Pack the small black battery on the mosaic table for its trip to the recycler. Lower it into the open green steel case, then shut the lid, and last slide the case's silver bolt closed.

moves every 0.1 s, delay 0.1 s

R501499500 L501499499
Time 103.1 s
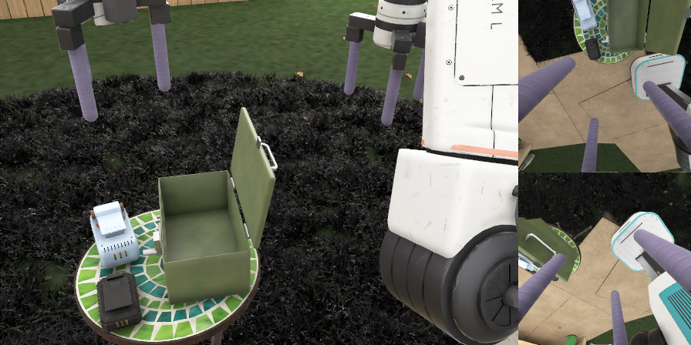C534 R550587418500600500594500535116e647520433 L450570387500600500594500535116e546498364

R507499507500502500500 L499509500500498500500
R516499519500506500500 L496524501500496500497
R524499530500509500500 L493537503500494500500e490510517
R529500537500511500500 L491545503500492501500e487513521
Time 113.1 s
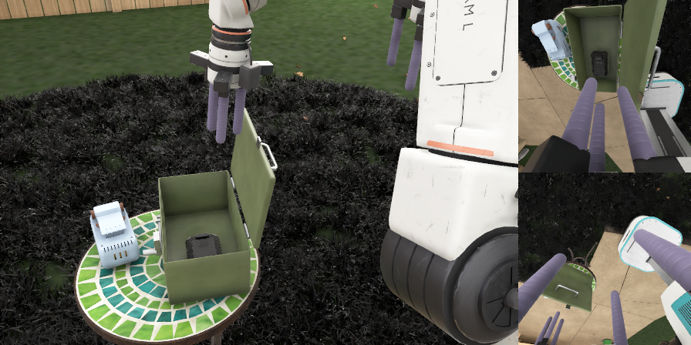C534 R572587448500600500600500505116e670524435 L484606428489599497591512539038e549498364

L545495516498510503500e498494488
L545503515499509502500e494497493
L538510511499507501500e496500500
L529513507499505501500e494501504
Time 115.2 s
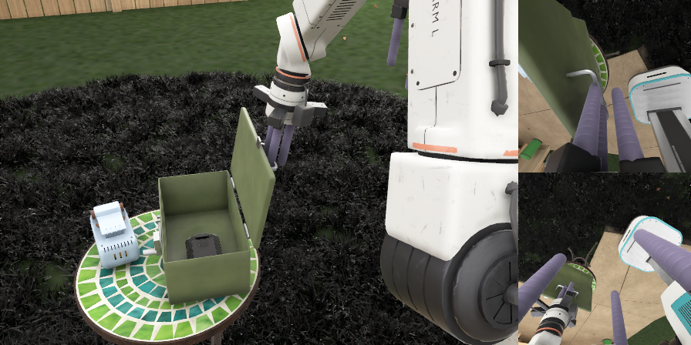C534 R572587448500600500600500505116e670524435 L505628435483598496596517521021e544501369

hold
hold
hold
L498498499
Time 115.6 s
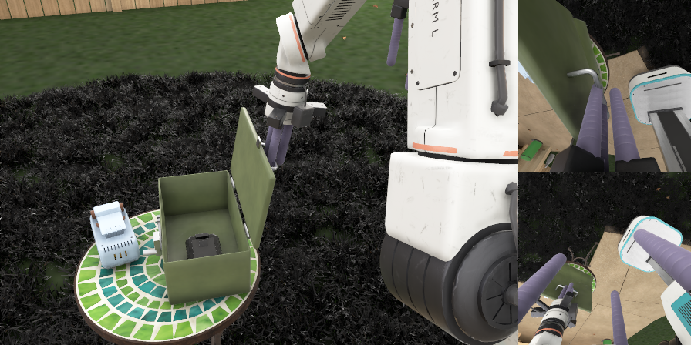C534 R572587448500600500600500505116e670524435 L505628435483598497596517520015e544500368

L486493496500499499500
L470487493500499497500
L460489491501499496500
L455494490501499497500
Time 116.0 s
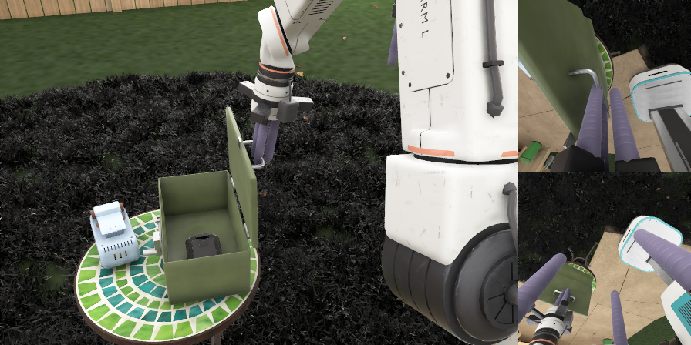C534 R572587448500600500600500505116e670524435 L497625433487599497597514520015e538499366

L454502489501499497500
L456508490501499497500
L459515490501499497500
L462521491501499497500
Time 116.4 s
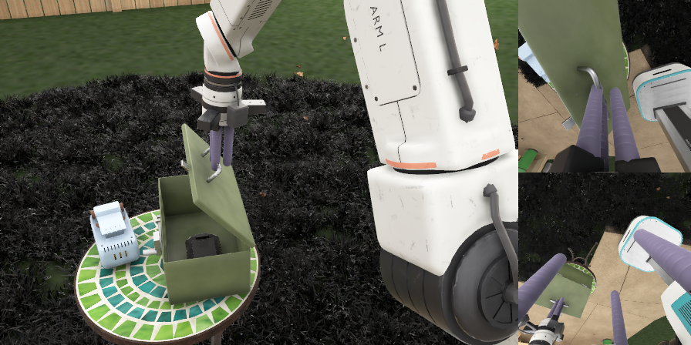C534 R572587448500600500600500505116e670524435 L475628428494600499598506521016e517502362

L467526492500499497500
L473529493500499497500
L482524495
L489517497501500499500
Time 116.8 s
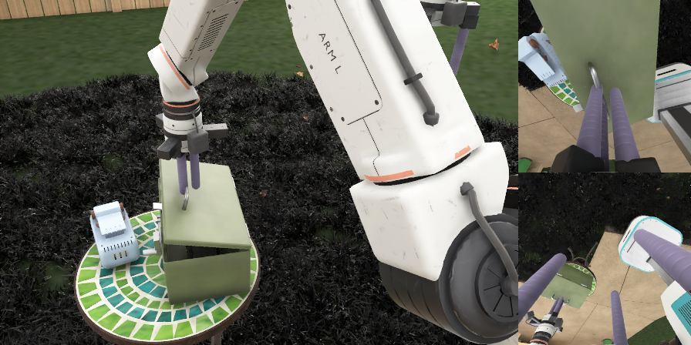C534 R572587448500600500600500505116e670524435 L462641426499600499598501521015e503510365

L494512498
L495510498500500500500
L498505499
hold
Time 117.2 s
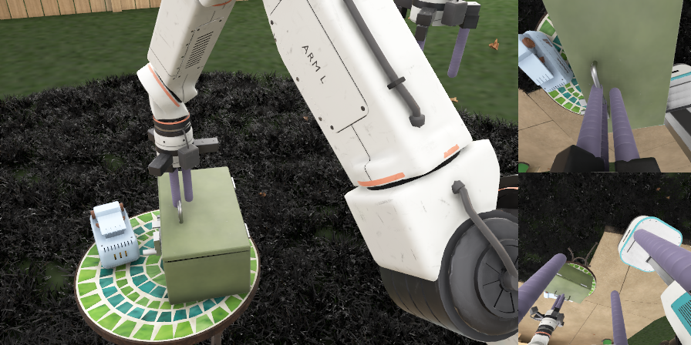C534 R572587448500600500600500505116e670524435 L460645425500600500598500521015e499513366

hold
L500499499500500500518
hold
hold
hold
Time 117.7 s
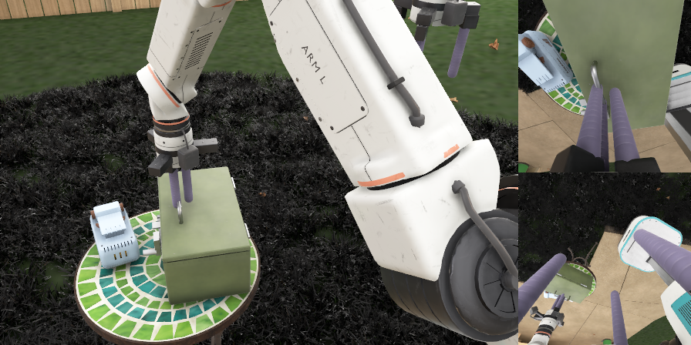C534 R572587448500600500600500505116e670524435 L460645425500600500598500522032e499513366

hold
hold
L502490500500500500505
L502475500
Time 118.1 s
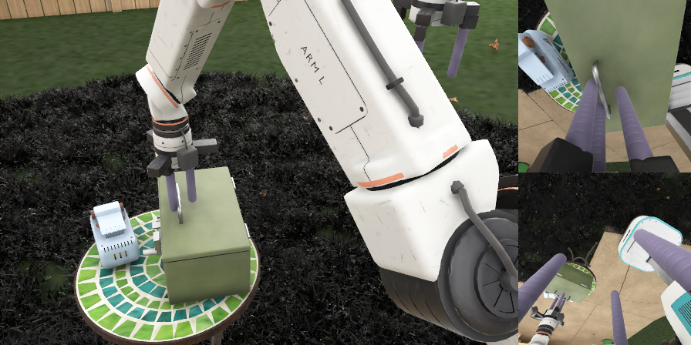C534 R572587448500600500600500505116e670524435 L460644425500600500598500521038e499512365

L494472492500500500523
L481482478
L470495468500500500529
L465503465
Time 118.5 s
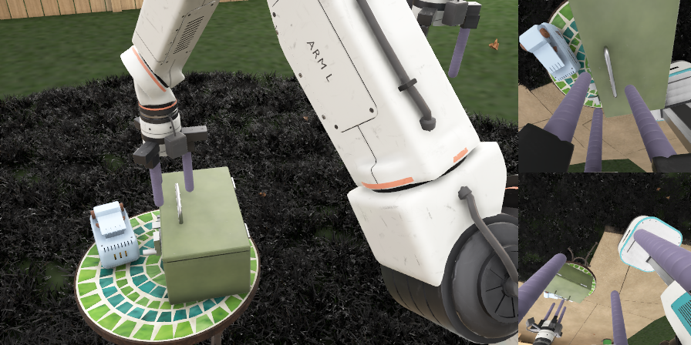C534 R572587448500600500600500505116e670524435 L454636419500600500598500521067e499509359

L471511471500500500513
L482519481
L491518490
hold
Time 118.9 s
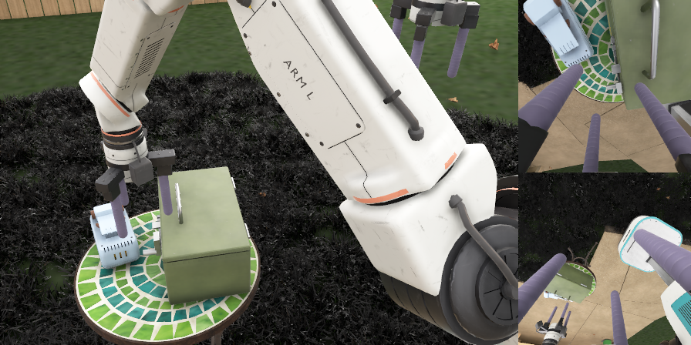C534 R572587447500600500600500505116e670524435 L443643408501600500598499522091e491511353

hold
hold
L501499499
L501505500
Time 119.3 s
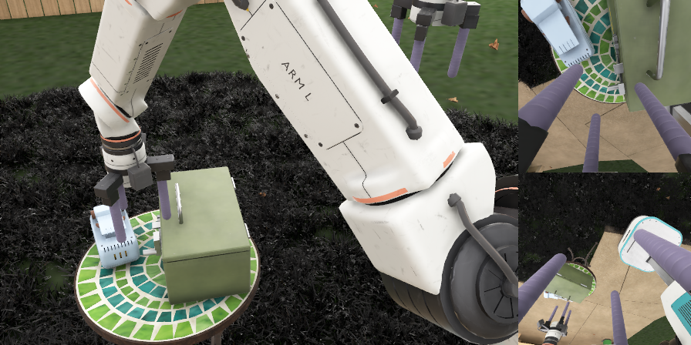C534 R572587447500600500600500505116e670524435 L443644408500600500598500521091e490512353

L502515500
L502521500
L502521500
L502514500500500501486
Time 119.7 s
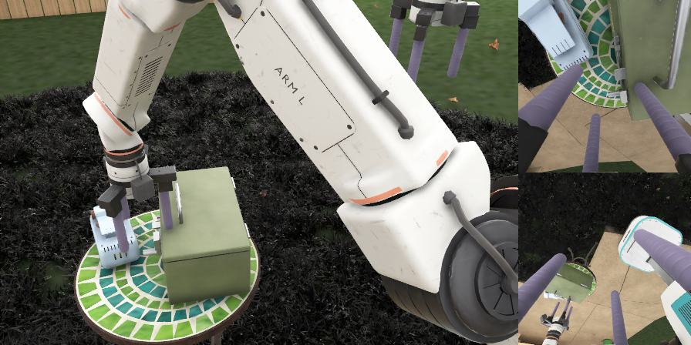C534 R572587448500600500600500505116e670524435 L443652408500600500598500521091e487516357

L503505500
L505499501500500500472
L505498504
L504498504500500500481
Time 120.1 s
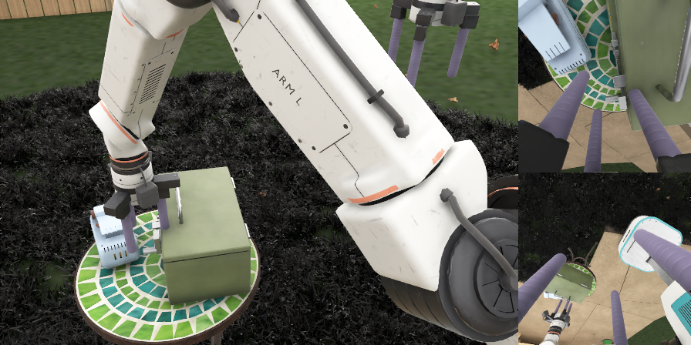C534 R572587448500600500600500505116e670524435 L444654409500600500598500522064e487517359

L504498506
L504498505500500500482
L504498508
L503498504
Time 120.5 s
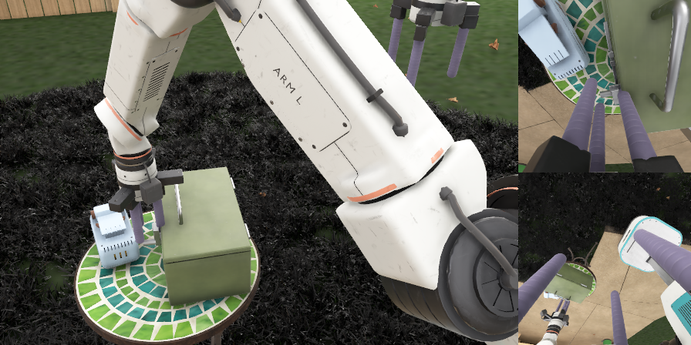C534 R572587448500600500600500505116e670524435 L445654412500600500598500522036e488517360

hold
hold
L502498503500500500487
hold
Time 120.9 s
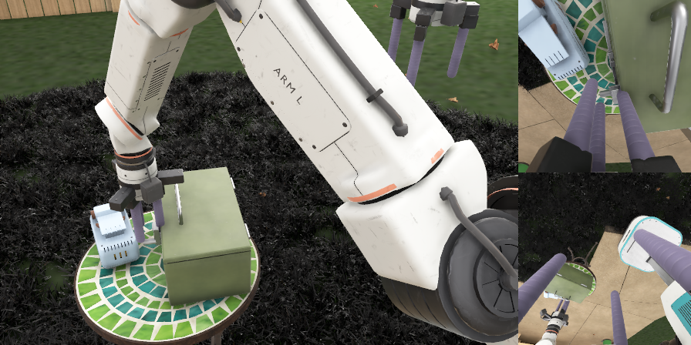C534 R572587447500600500600500505116e670524435 L445654412500600499598500522033e488518361

L502498502
hold
hold
hold
hold
L502498502
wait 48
L501498502500500500510
L499498501500500500509
hold
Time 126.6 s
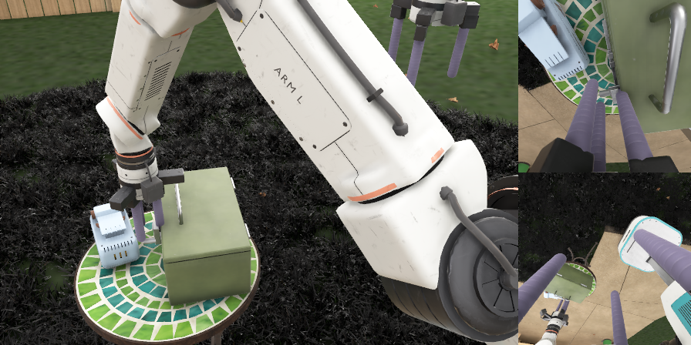C534 R572587447500600500600500505116e670524435 L445654412500600500598500522033e488518361

hold
hold
R501499499 L500496499500500500513
L497484498
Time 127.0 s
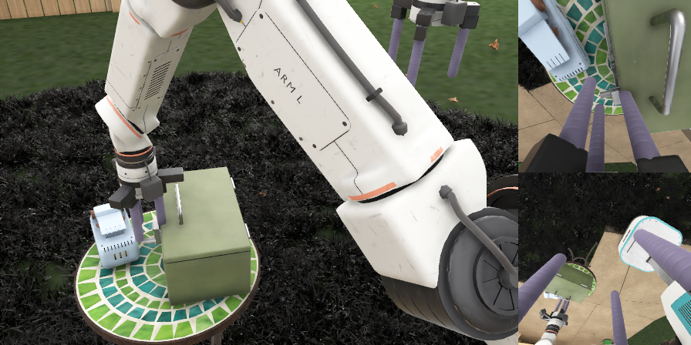C534 R572587448500600500600500505116e670524435 L445654413500600500598500522042e488518361

L495470497501500500535
L498460493
L502455489500500500540
L505453486499500500523
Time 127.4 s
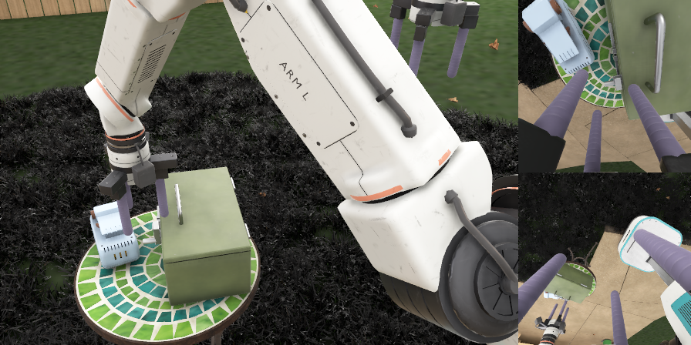C534 R572587448500600500600500505116e670524435 L443640411500600501598500522082e492510352

L508455485499500500523
L508460486
L506466489
L504480493
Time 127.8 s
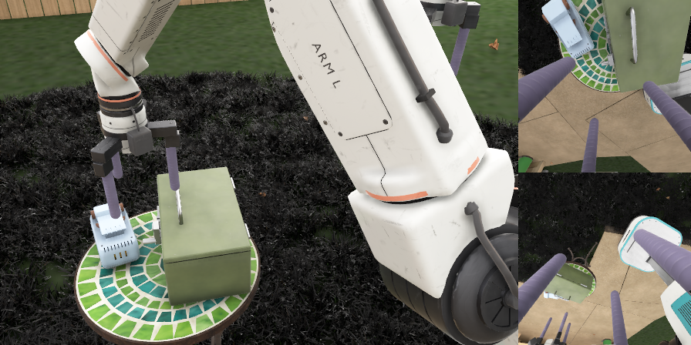C534 R572587448500600500600500505116e670524435 L446622405500600500598500522116e500501342

hold
hold
hold
hold
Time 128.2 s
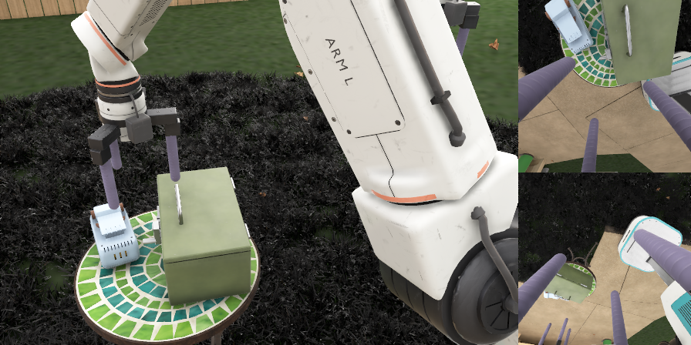C534 R572587448500600500600500505116e670524435 L446619404500600500598500522116e501501342

hold
hold
R501499499
hold
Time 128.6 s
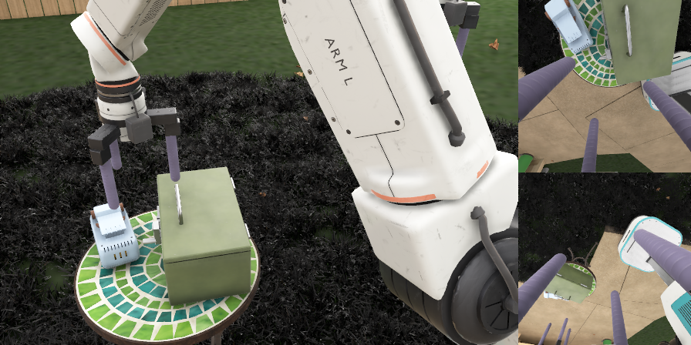C534 R572587448500600500600500505116e670524435 L446619404500600500598500522116e501501342

hold
hold
hold
hold
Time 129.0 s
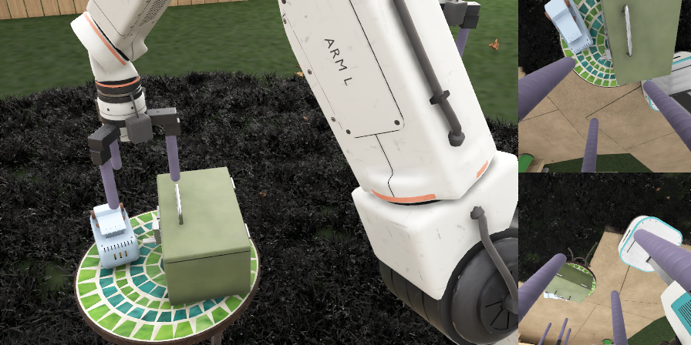C534 R572587447500600500600500505116e670524435 L446619404500600500598500522116e501501342

hold
hold
hold
hold
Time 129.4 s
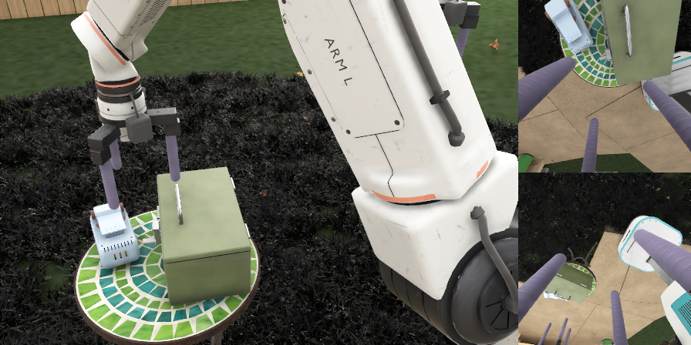C534 R572587447500600500600500505116e670524435 L446619404500600500598500522116e501501342

done
